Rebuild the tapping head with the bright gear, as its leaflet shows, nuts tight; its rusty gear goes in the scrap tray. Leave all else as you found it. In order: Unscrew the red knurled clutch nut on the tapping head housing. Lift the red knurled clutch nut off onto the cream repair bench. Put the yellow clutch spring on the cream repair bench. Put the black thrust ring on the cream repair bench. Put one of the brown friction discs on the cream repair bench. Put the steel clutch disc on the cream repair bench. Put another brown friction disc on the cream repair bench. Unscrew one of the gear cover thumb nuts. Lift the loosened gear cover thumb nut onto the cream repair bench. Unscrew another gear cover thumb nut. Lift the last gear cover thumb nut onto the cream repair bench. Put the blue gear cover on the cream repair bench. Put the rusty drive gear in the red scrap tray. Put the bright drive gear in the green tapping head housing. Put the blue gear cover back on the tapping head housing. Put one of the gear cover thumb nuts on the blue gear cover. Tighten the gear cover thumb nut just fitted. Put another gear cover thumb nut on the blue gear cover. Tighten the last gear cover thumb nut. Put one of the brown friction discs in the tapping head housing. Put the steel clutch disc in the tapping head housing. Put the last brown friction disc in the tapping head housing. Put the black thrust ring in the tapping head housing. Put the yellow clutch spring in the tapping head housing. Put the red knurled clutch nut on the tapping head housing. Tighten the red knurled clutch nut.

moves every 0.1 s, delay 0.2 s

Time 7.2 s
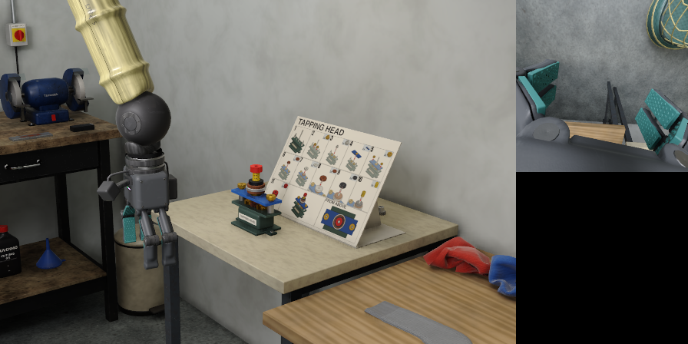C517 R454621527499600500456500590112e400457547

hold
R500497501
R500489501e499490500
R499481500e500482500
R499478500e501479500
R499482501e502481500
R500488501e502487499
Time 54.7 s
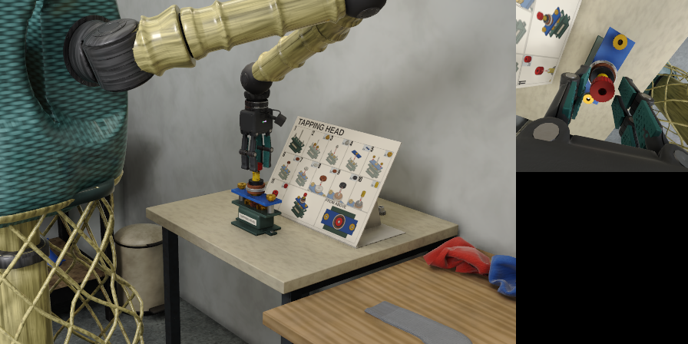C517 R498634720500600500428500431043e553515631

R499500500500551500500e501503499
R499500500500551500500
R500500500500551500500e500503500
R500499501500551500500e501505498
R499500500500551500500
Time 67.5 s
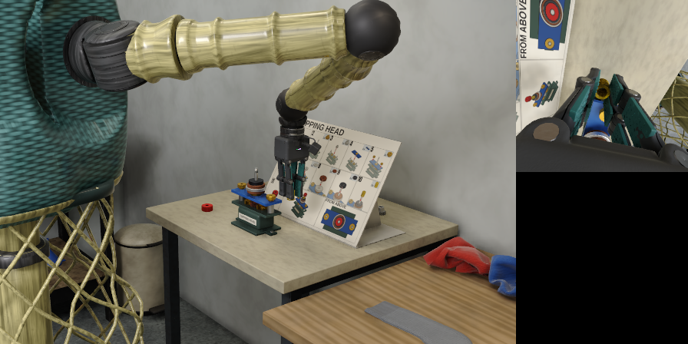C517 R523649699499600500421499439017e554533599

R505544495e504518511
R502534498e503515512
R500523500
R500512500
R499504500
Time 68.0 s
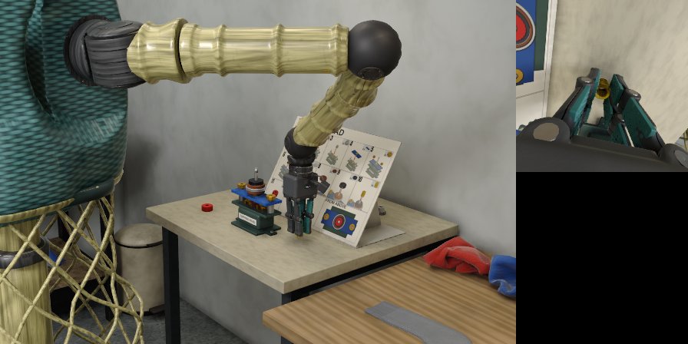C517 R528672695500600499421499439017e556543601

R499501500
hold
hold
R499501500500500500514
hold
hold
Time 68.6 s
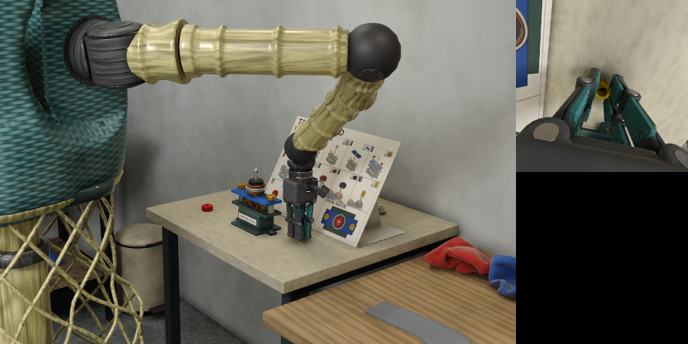C517 R528674695500600500421500439017e556545603

R500499501
R499494501
R499487501
R499476501
R498464501e496487486
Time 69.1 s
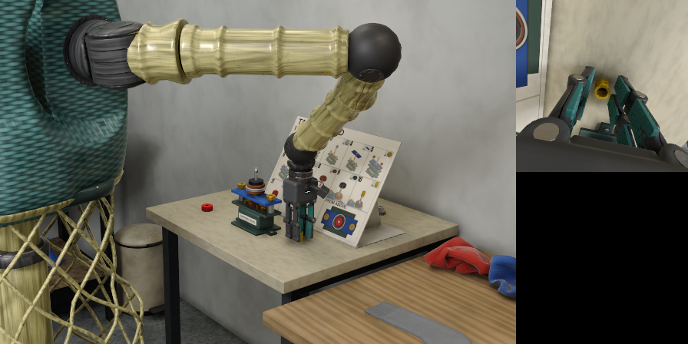C517 R528674695500600500421500439031e556544602

R494456505500500500521e496484486
R489454509e497482494
R482458515e499483507
R475465522e502483520
R471470526e503483531
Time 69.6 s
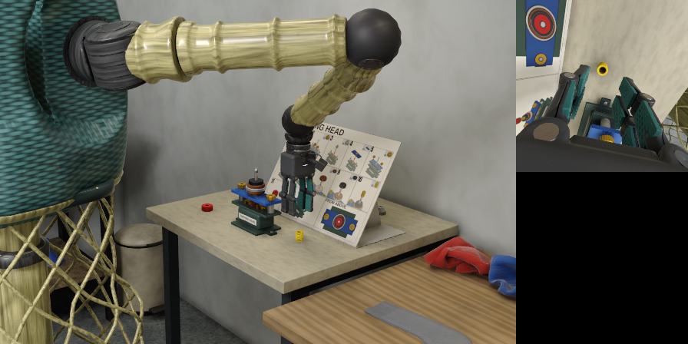C517 R525654697500600500421500439053e554536597

R469472527e503483534
R468472527e502484534
R468473527e500484537
R470483525e500488537
R474501522e500497539
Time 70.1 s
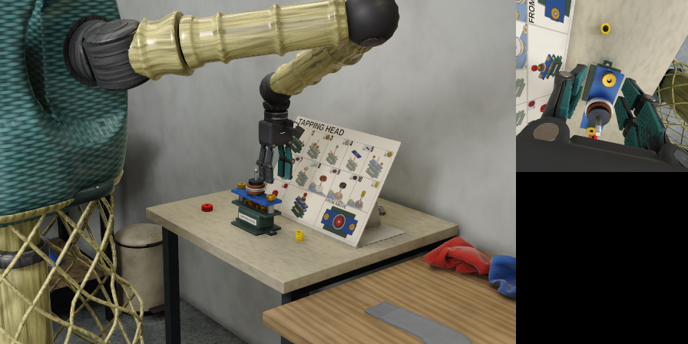C517 R510637710500600500421500439052e555527612

R482516516e502506530
R493525507e502513518
R499524501e502513509
R500517499e501510505
R499509500
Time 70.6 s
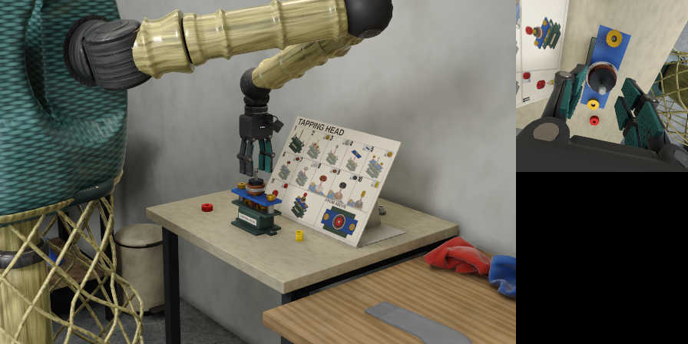C517 R498639720500600499421500439052e556526629

R500504500
hold
hold
hold
R499499500500500500460
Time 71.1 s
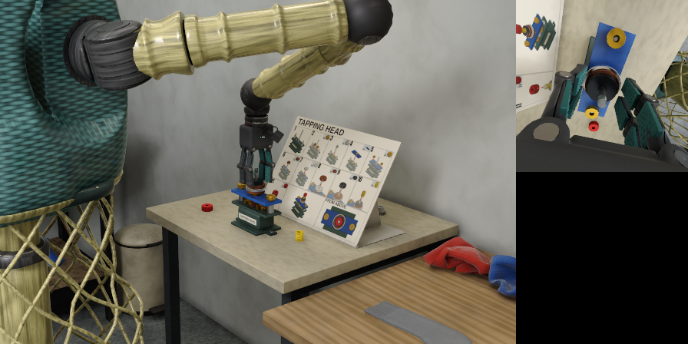C517 R498644720500600500421500439052e556529631

R499499501500500500460
R499500501500500500460
R500500500500500500461
hold
hold
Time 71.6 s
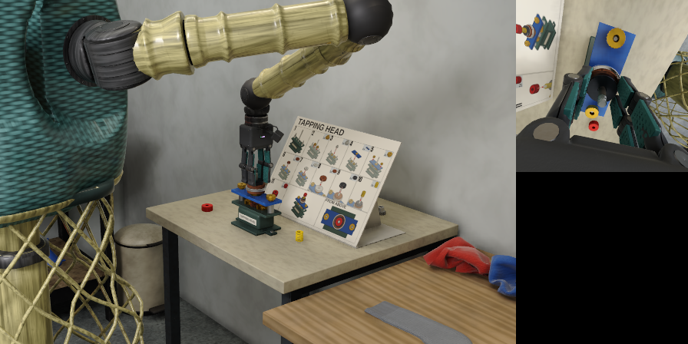C517 R498644720500600500421500439038e556529631

R499496500
R499488500
R500474500e498488491
R499461500e497482487
R497455505e495476493
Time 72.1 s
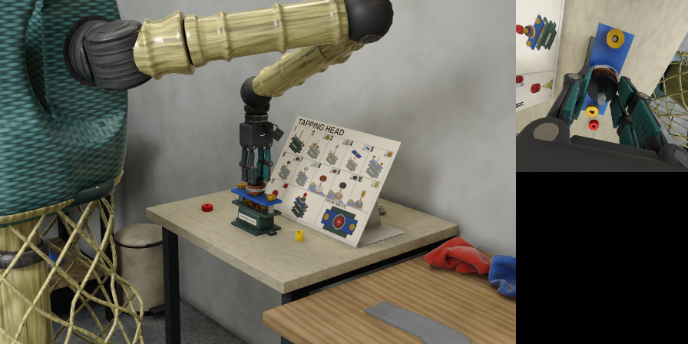C517 R498642720500600500421500439038e556528630

R495459514e495478504
R492479525e496488523
R490509533e498501540
R489531535e498514549
R489538534e497518549
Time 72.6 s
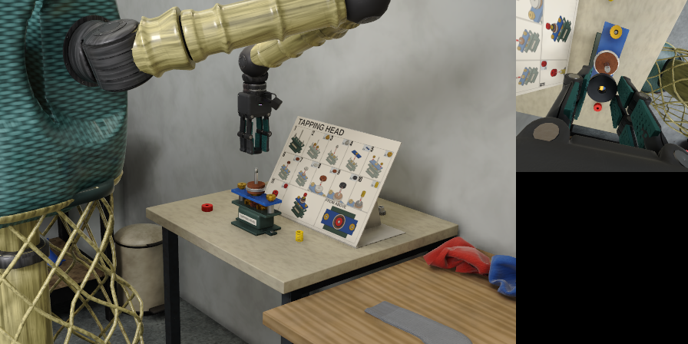C517 R497623725500600500421500439038e554518631

R489538533e495521548
R488537533e495524544
R488537533e493525542
R489538534e490525543
R489538533e490526539
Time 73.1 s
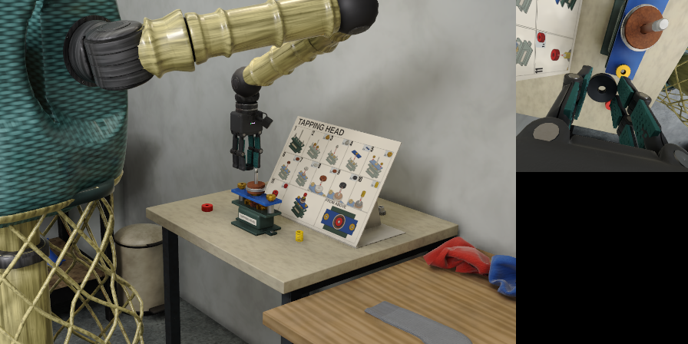C517 R491641744500600499421499439038e552527657

R489537533e488529538
R489538533e487529536
R490538532e485529535
R492535525
R494528515
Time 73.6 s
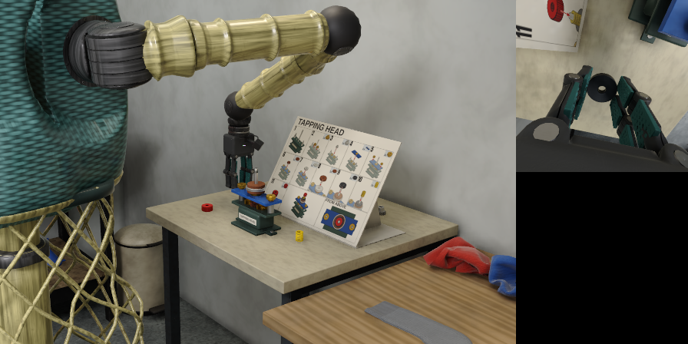C517 R485662762499600499421499439038e545542680

R497519508
R499511502e498509503
R500505500e501506498
hold
hold
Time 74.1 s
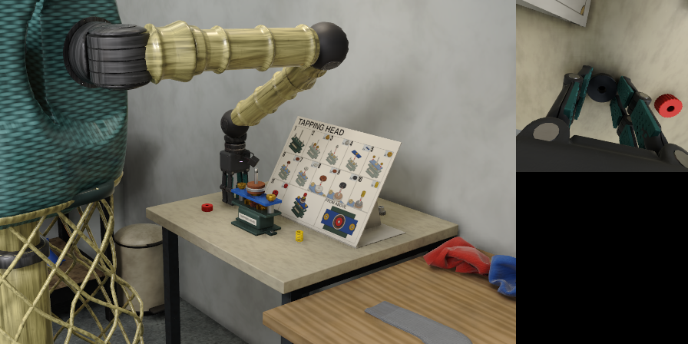C517 R482676770499600500421499439038e541551689

hold
R500501500500500499515
hold
R499500500500500500500
hold
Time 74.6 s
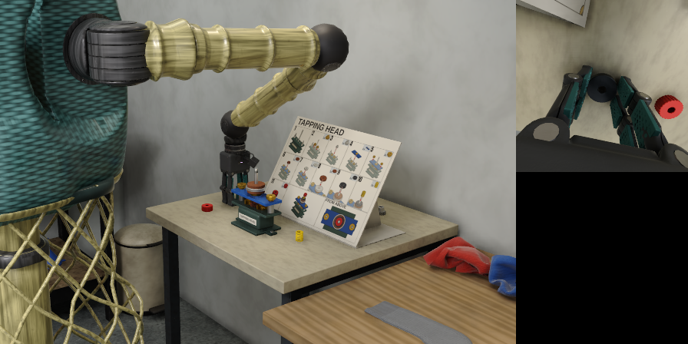C517 R482676770500600500421500439044e541552689

R500495500
R500486500
R501473496500500500508
R503460489e509476482
R506455481e513473472
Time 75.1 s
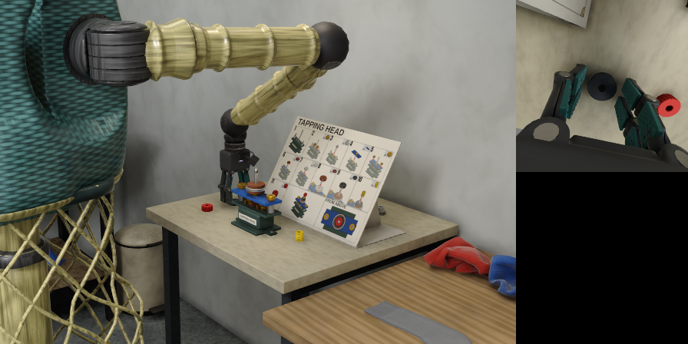C517 R482675770500600500421500439053e541550689

R509457471e514471466
R512462464e515472460
R513468459e515477455
R514472456e515480450
R515475454e513482448
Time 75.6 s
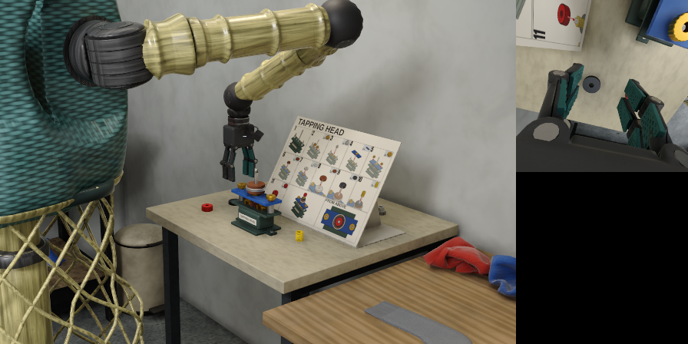C517 R486651758500600500421500439061e548535673

R515477453e511483446
R515478452e508486445
R514483454e506491446
R513492457e504497451
R510507468e504505465
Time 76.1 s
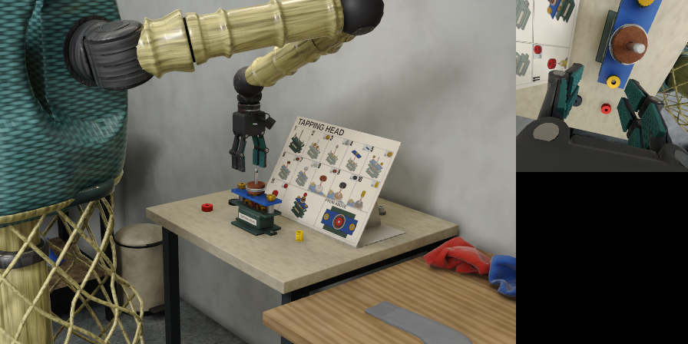C517 R494637733500600501421501439061e554525644

R505525485e503514492
R501530498
R500522502
R500511500
R499503499
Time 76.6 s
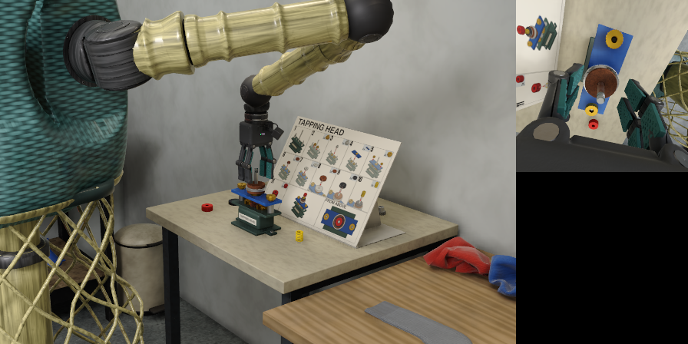C517 R498643720500600500421500439061e556528631

hold
hold
hold
hold
hold
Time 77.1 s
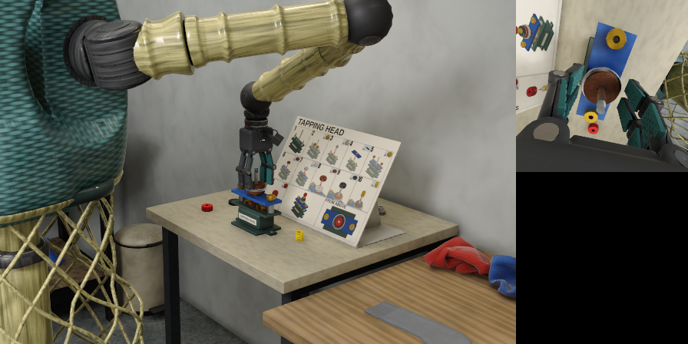C517 R498646720500600500421500439061e556530632

R499499500
hold
hold
hold
R500500500500500500460
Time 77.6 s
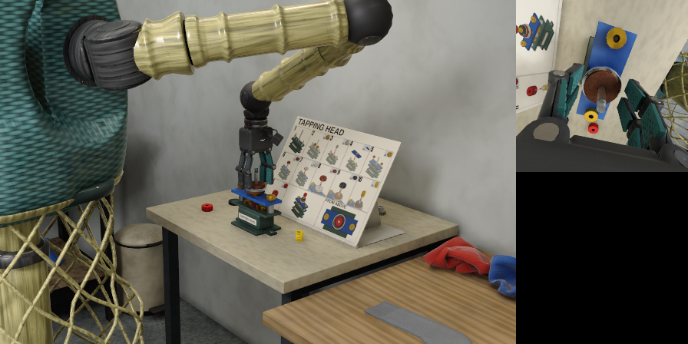C517 R498646720500600500421500439061e556530632

R500500500500500500460
R500500500500500500460
R499499500500500500460
R499498500500500500490
R499490500500500500490
R499480500500500500490e499491492
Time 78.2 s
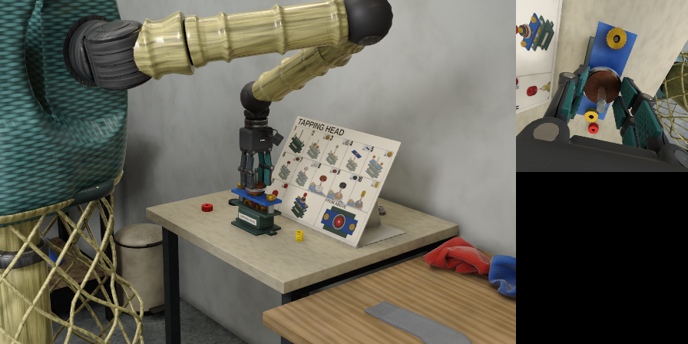C517 R498646720500600500421500439046e556530632

R499465500e498484487
R498454501e496477486
R489453505e495474496
R479464510e495479512
R470492515e496492533
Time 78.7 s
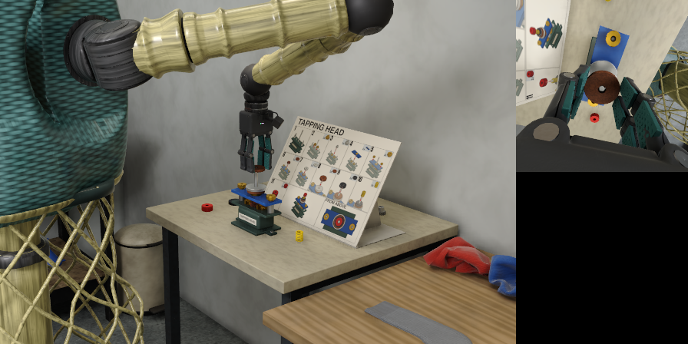C517 R498632720500600500421500439046e555522627

R464521518e498507548
R462534519e497516555
R463536518e495520554
R463537517e493523553
R463537516e491527551
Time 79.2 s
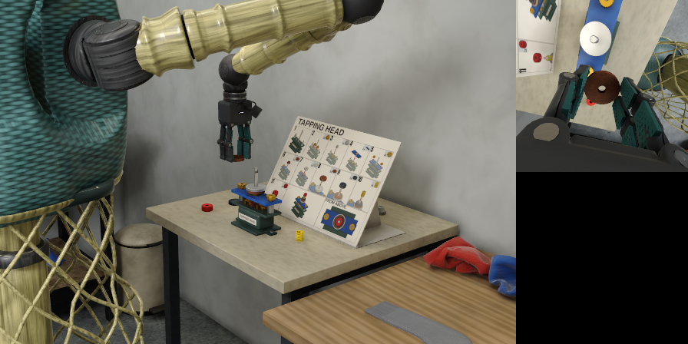C517 R482631728500600499421500439046e553520646

R463537517e488527551
R463538518e486531549
R464537518e484531547
R464537517e482533544
R464537516e479535542
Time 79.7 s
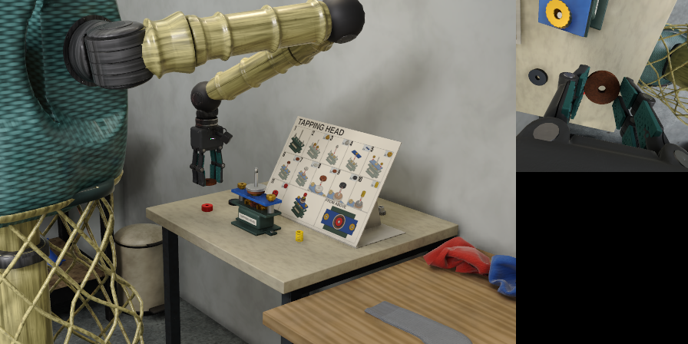C517 R462651737500600499421499439046e547535675

R466538515
R475532512e483529527
R485526507e489525515
R493517502
R498509500
